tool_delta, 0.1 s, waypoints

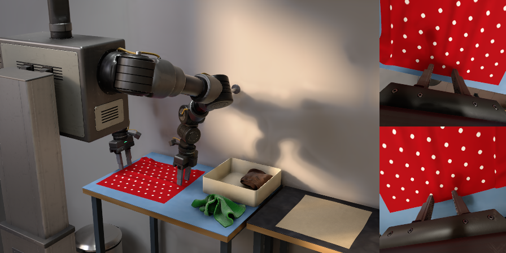R -33 812 1731, -12 99 8, 54 0 84, 44. L -289 813 1891, 12 99 -7, -54 0 -84, 44. Base. Camera 1640, 0 32 95, 100 1 0

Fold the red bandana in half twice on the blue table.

R497499514 L497501514500501500500 B500500500
